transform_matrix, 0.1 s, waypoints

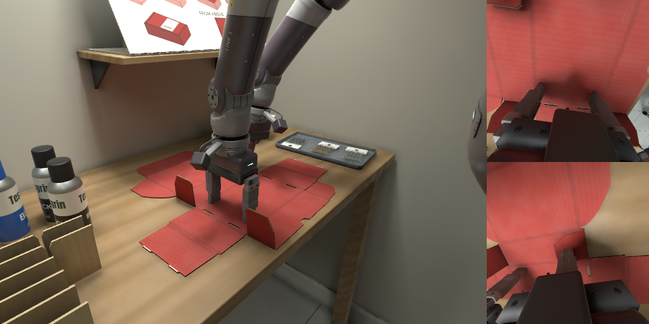R 578 -60 31, 11 17 -98, 2 -99 -17, 0. L 489 75 15, 0 0 -100, -100 2 0, 88. Base. Camera 130 446 347, 60 -68 -41, -75 -67 2
right matrix: 0.994 0.015 0.107 0.578 -0.003 -0.986 0.168 -0.060 0.108 -0.168 -0.980 0.031; gripper: 0.000
left matrix: -0.017 -1.000 0.001 0.489 -1.000 0.017 0.000 0.075 0.000 -0.001 -1.000 0.015; gripper: 0.088
base: 0.000 0.000 0.000

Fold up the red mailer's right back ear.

right matrix: 0.993 0.017 0.114 0.579 0.003 -0.993 0.119 -0.055 0.116 -0.118 -0.986 0.030
left matrix: -0.013 -1.000 0.004 0.487 -1.000 0.013 -0.002 0.075 0.002 -0.004 -1.000 0.009
base: 0.000 -0.001 -0.001
